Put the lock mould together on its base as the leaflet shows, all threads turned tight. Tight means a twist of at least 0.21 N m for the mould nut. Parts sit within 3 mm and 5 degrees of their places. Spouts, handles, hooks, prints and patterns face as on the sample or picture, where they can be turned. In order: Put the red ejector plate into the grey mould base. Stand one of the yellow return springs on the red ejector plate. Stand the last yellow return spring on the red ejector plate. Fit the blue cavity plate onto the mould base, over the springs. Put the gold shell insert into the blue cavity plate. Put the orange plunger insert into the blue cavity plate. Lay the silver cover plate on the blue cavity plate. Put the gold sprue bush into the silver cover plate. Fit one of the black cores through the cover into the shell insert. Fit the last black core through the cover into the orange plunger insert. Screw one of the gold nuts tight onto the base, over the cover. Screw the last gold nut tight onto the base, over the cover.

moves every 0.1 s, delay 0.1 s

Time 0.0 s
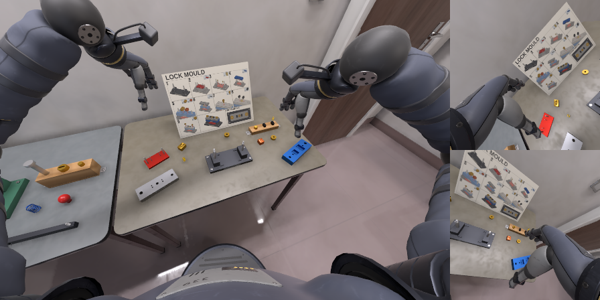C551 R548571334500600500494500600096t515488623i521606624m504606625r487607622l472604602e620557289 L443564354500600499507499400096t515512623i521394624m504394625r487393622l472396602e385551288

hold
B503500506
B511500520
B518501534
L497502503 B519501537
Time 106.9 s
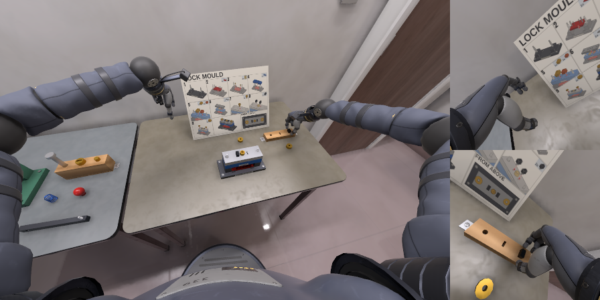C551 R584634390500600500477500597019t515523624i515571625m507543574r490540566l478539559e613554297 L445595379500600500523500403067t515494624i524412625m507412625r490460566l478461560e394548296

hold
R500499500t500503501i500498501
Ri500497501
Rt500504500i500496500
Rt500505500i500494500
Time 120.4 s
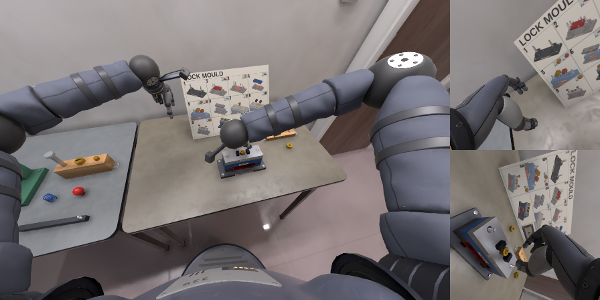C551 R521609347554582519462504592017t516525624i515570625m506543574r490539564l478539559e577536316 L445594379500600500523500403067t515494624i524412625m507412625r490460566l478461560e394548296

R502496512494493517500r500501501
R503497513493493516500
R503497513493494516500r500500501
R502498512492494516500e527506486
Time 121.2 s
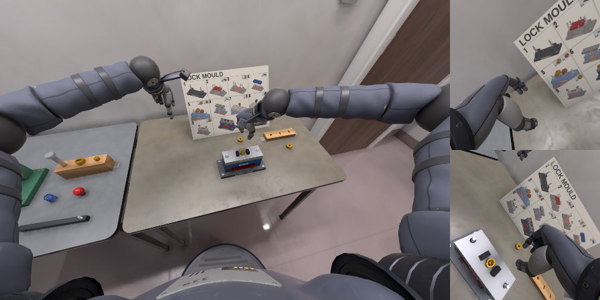C551 R521607357508600504443502582017t516525624i515570625m506543574r490540566l478539559e604542304 L445595379500600500523500403067t515494624i524412625m507412625r490460566l478461560e394548296

R501499509497498506500
hold
hold
hold
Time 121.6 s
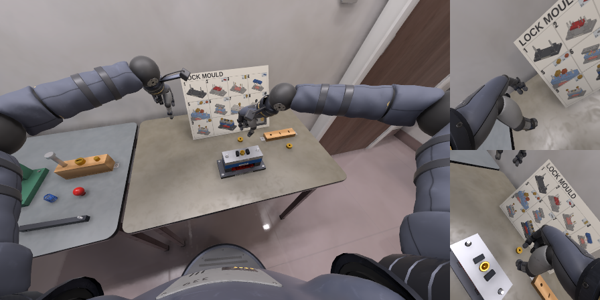C551 R522607360500600500440500580017t516525624i515570625m506543574r490540566l478539559e606544303 L445595378500600500523500403067t515494624i524412625m507412625r490460566l478461560e394548296

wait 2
Rt499495501i500506501m500501505
R500500500t499484502i500518502m499503522
Rt499472501i504525501m498525544
Rt500471499i507526498m500556544
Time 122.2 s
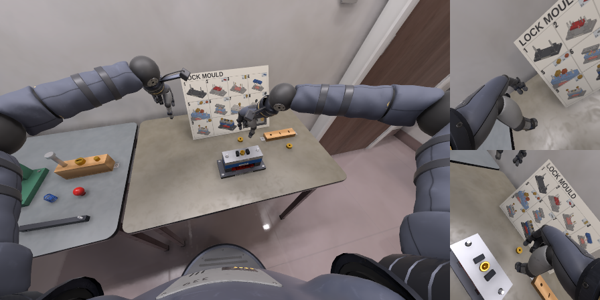C551 R522607360500600500440500580033t515515626i515583627m506543589r490540566l478539559e606544303 L445595379500600500523500403067t515494624i524412625m507412625r490460566l478461560e394548296

Rt501478497i505517497m499553527
Ri505510497m502538506
Rm501516500
Rm501508499
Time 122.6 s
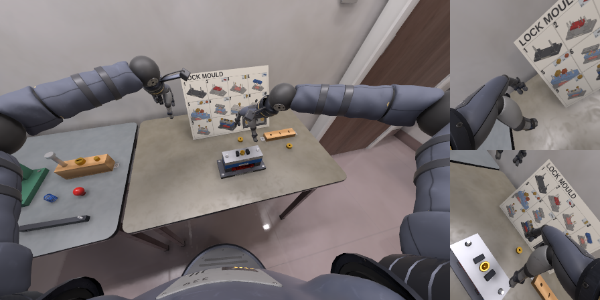C551 R522607360501600500440500580096t515489623i523604624m505601626r490540566l478539559e606544303 L445595379500600500523500403067t515494624i524412625m507412625r490460566l478461560e394548296

R500501501500499500500t499505501i500492501m501494500
R500505504500498500500t499514501i500483501m500489499
R500509509500496500500t500516501m500488500
R500515514500492500500t500513500i500487500m500488500
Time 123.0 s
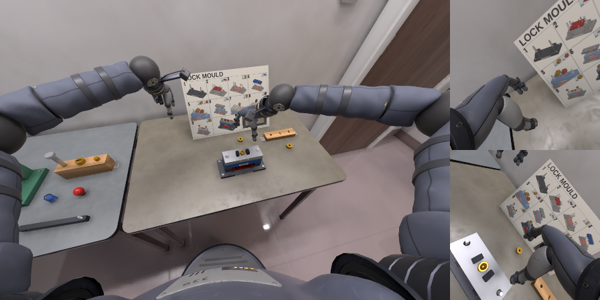C551 R522608361501600500439500579089t515494624i523597625m506599625r490540566l478539559e606544303 L445595379500600500523500403067t515494624i524412625m507412625r490460566l478461560e394548296

R499520518500488500500t500512500i500487500m500488500
R499524521500485501500t500514500i500487500m500488500
R500525523500484501500t500512500i500495500m500488500
R500523522501485500500t500504500i500495500m500495500
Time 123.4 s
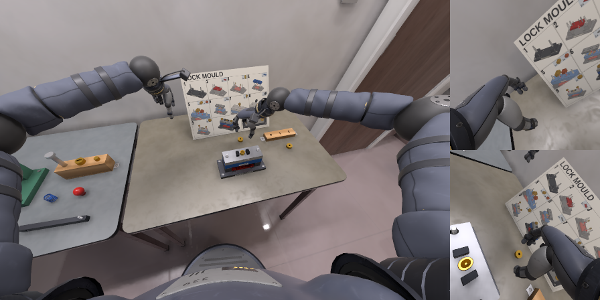C551 R521618370500600499425501566051t515514624i524577625m506582625r490540566l478539559e602550306 L445595379500600500523500403067t515494624i524412625m507412625r490460566l478461560e394548296

R500520519501487500500t500502500m500495500
R500515514501491500500t500499500i500500501m500499500
R500510509500495500500t500507499i500498500m500496499r500500499l501500499
R500505504500498500500t500502500i500499500m500498500r500501500l501500500
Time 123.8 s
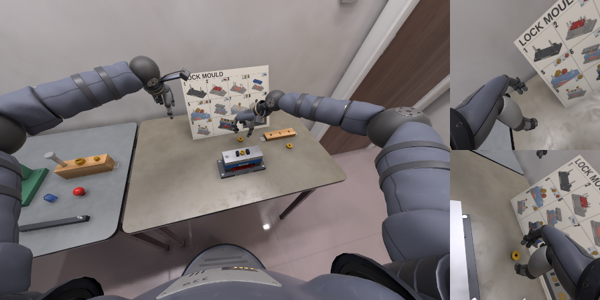C551 R521626377500600500415500552044t515517624i524576626m506576625r490540566l478539559e596559310 L445595378500600500523500403067t515494624i524412625m507412625r490460566l478461560e394548296

Rt500509499i500494499m500495499r500500499l500500499
Rt500499501i500501500m500500501r500500501l500500501
Rt500498500i500501500
hold
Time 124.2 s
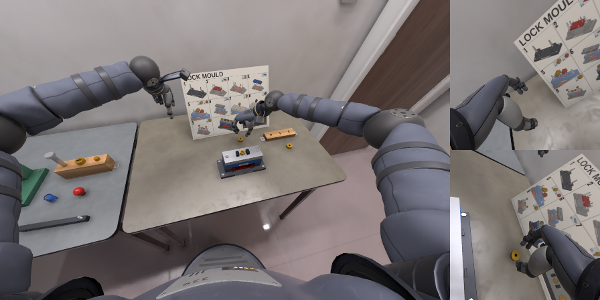C551 R521627378500600500414500551036t515522624i524573625m506573625r490540566l479539559e595561310 L445595379500600500523500403067t515494624i524412625m507412625r490460566l478461560e394548296

hold
hold
R500506501e498499501
R499513501
R498519501
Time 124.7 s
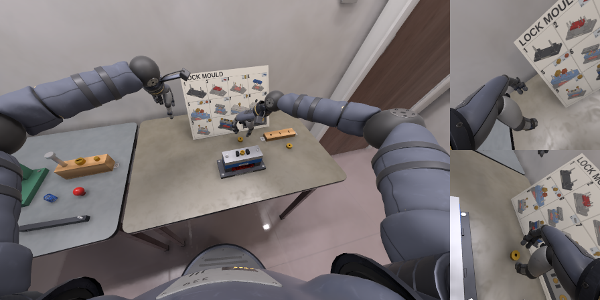C551 R521628378500600500414500551040t515519624i524574625m506574626r490540567l479539560e594560311 L445595379500600500523500403067t515494624i524412625m507412625r490460566l478461560e394548296

R499523501
R499520501
R500515500
R500507500
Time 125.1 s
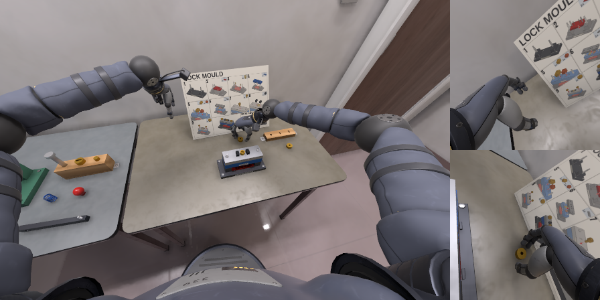C551 R521637378500600499414500551040t515519624i524574625m506574626r490540567l479539560e592565311 L445594378500600500523500403067t515494624i524412625m507412625r490460566l478461560e394548296

hold
hold
R500500500
Rt500504500i500496500m500495499
Rt500505500i500495500
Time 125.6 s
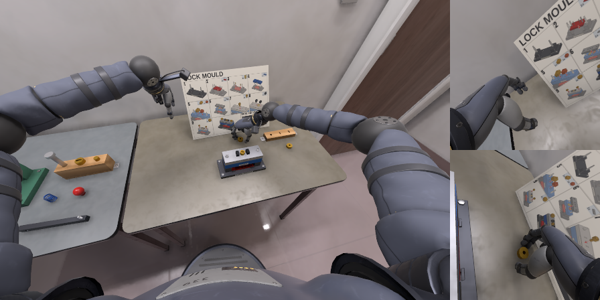C551 R521639379500600500414500551040t515519624i524574625m506574626r490540567l479539560e592566311 L445594379500600500523500403067t515494624i524412625m507412625r490460566l478461560e394548296

Ri500495500m500495500
Rt500504500i500495500m500496500
Ri500495500m500496500
Rt500503500i500495500m500495500
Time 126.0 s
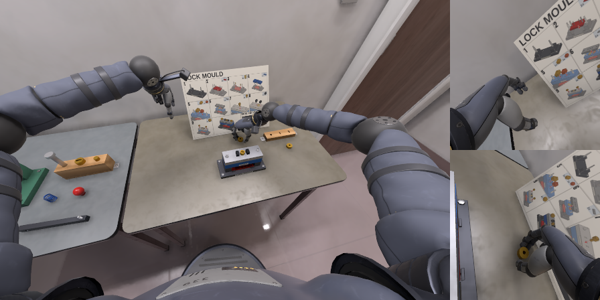C551 R521639379500600500414500551028t515525624i524567625m506568625r490540567l479539560e592566311 L445594379500600500523500403067t515494624i524412625m507412625r490460566l478461560e394548296

Rt500503500i500495500m500496500
Rt500504500i500495500m500495500
Rt500499500i500497500m501500500
Rt501510497i499496498m500496498r500500498l500500499
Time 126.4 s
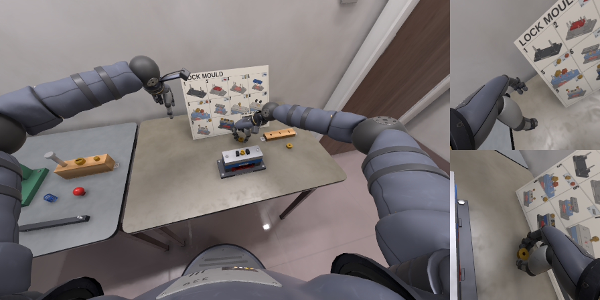C551 R521639379500600500414500551022t515526624i524562626m506563626r490540567l479539560e592566311 L445594379500600500523500403067t515494624i524412625m507412625r490460566l478461560e394548296

Rt502521494i498492497m500492496r500500497l500500497
Rt503529490i498488495m499488494l501500497
R500498500t502526491m499488495r500500497
R500493500t502526490i498486495m499486494r500500497l501501497
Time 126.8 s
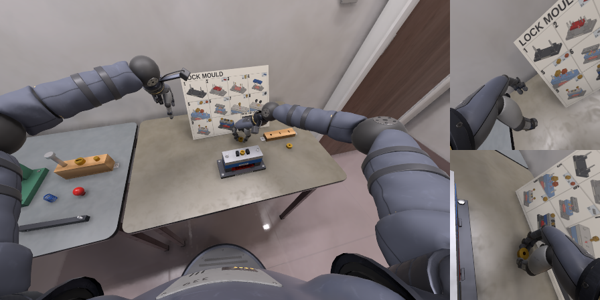C551 R521639379500600500414500551018t516529624i523562625m506563625r490540564l479539557e592566311 L445594378500600500523500403067t515494624i524412625m507412625r490460566l478461560e394548296

R499485498r500500497
R496475489r500500497l500500498
R491468478r500500497l500500498e513474496
R487466469
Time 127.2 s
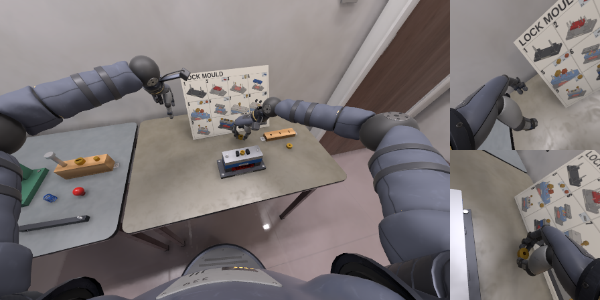C551 R519630375500600500414500551018t515529624i524562625m506563625r490540560l479540554e594563310 L445594378500600500523500403067t515494624i524412625m507412625r490460566l478461560e394548296

R485468463r500501497l500501498
R483472460
R482475459
R482477458r499501499l500501499e504479496
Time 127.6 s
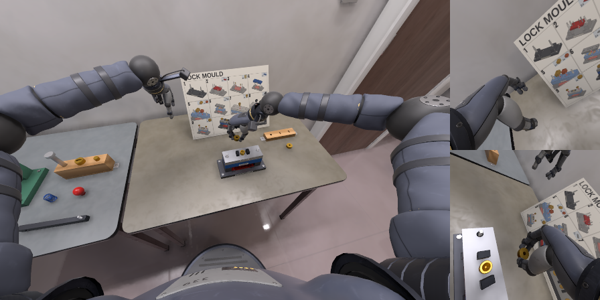C551 R512617359500600500414500551018t515529624i524562625m506563625r491541557l479540552e600551308 L445594379500600500523500403067t515494624i524412625m507412625r490460566l478461560e394548296

R482480457
R483486460500500500500
R486492467r500502499
R491501479
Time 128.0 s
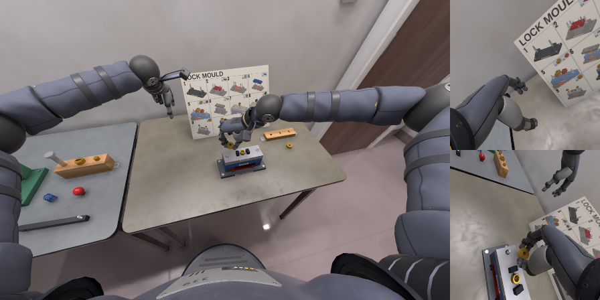C551 R505609341500600501414500551018t515529624i524562625m506563625r490542556l478541551e601544307 L445594379500600500523500403067t515494624i524412625m507412625r490460566l478461560e394548296

R495508490
hold
R500502499
R500500500
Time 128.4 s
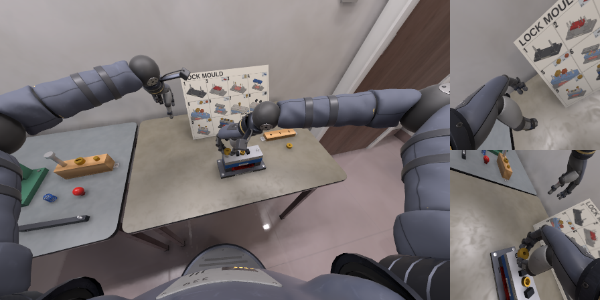C551 R503611337500600500414500551018t515529624i524562625m506563625r490543556l478541551e600545307 L445594378500600500523500403067t515494624i524412625m507412625r490460566l478461560e394548296

hold
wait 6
R499501499
R498502499
R499504499
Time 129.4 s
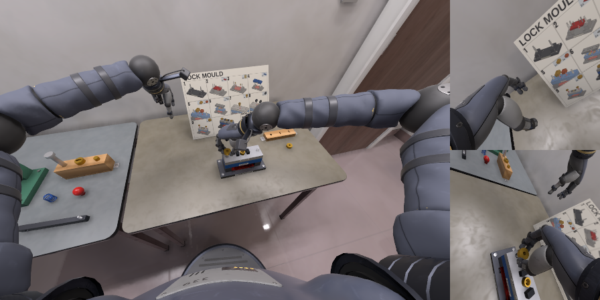C551 R502612337500600500414500551018t515529624i524562625m506563625r490543556l478541551e600545307 L445594379500600500523500403067t515494624i524412625m507412625r490460566l478461560e394548296

R500505500
R500505500
R500505500
R500505499
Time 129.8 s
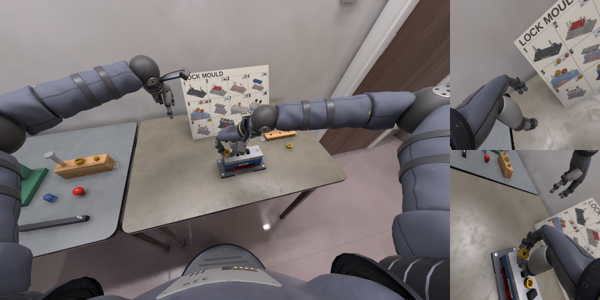C551 R502614337500600500414500551018t515529624i524562625m506563625r490543556l478541551e600546308 L445594378500600500523500403067t515494624i524412625m507412625r490460566l478461560e394548296

R500504499
hold
hold
R489500501t501519494i499490497m500489496
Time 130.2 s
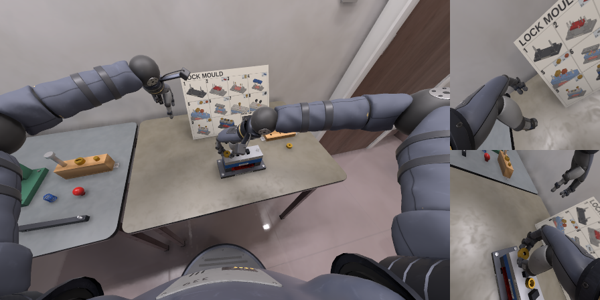C551 R502615337500600500414500551018t515529624i523561625m506563625r490543556l478541551e599547308 L445594378500600500523500403067t515494624i524412625m507412625r490460566l478461560e394548296

R478500503t500507498i500497499m500496499e478496512
R476499504t500502500i500504501m500503501e477498512
R479499508t500505499i501509502m500508502
R486501513t497501499i500508501m500508501 L497502501
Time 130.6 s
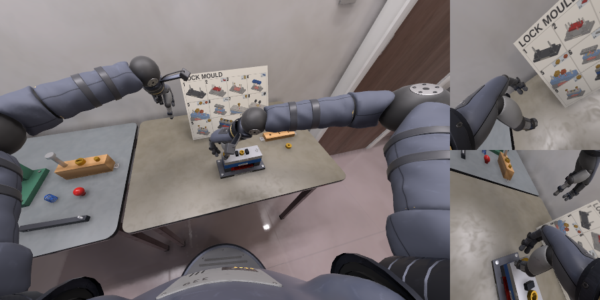C551 R495616338500600500414500551020t519525625i523559624m506561624r490543556l478541551e593547312 L445595379500600500523500403067t515494624i524412625m507412625r490460566l478461560e394548297

R495500514t497498499i500506500m500506500 L501501501
R502499513t497490500i500511500m500510500r500498504l500499502
R507500512t497488501i500510501l500498505
R512501508t496486501r500498507l500499504
